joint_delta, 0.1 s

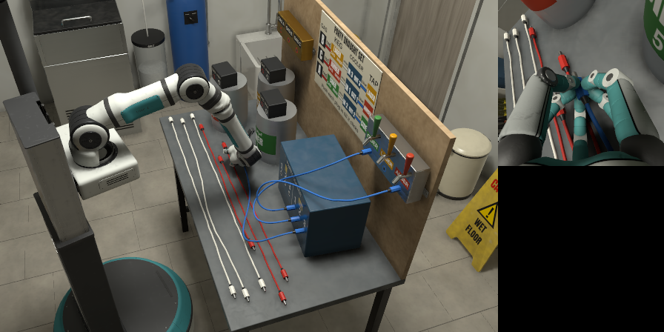R joints 15 66 90 73 57 27, 629 54 38, 20 77 -60, -13 -59 -80, 17, tips 0 -16 143, 14 -5 142, 12 12 143, -11 13 143, -14 -5 142. Torso joints 753. Base. Camera -190 -1344 1452, 39 62 -68, 85 -53 0

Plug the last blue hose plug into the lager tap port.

R500500500500500500483t500508496i490504494m489490492r509490493l511504494 B500500500
